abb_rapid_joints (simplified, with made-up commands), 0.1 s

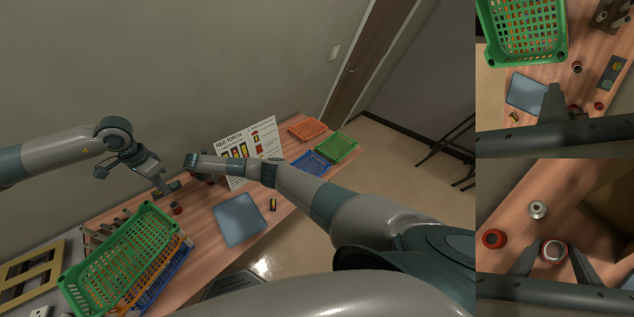R joints 54 3 -79 69 -146 89 104, 660 2 20, 26 -21 -94, -62 -78 0, 62. L joints 80 44 -84 124 -90 86 -147, 474 158 270, -9 -14 -99, 71 69 -16, 0. Torso joints 834. Base. Camera 132 -18 776, 64 -17 -75, -25 -97 0
T_ROB_R: MoveAbsJ [53.6,3.4,-79.1,69.3,-146.2,88.9,104.0], v10, fine, tool0;
T_ROB_R: g_MoveTo 62.3;
T_ROB_L: MoveAbsJ [79.6,44.5,-83.8,123.6,-90.3,86.2,-147.3], v10, fine, tool0;
T_ROB_L: g_MoveTo 0.0;
Set_torso [833.6];
Set_base [0.0,0.0,0.0];

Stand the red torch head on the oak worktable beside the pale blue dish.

T_ROB_R: MoveAbsJ [53.6,3.3,-79.2,69.2,-146.2,89.0,104.0], v10, fine, tool0;
T_ROB_R: g_MoveTo 24.8;
Set_base [0.0,0.1,0.0];
